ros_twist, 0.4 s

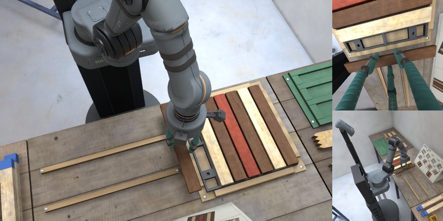R 456 152 81, 0 -1 -100, 87 50 -1, 54. Camera 771 11 918, -46 13 -88, 29 96 -1

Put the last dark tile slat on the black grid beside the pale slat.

twist: {linear: {x: -0.002, y: 0.131, z: -0.031}, angular: {x: 0.01, y: 0.01, z: -0.01}}
gripper: {position: 0.043}
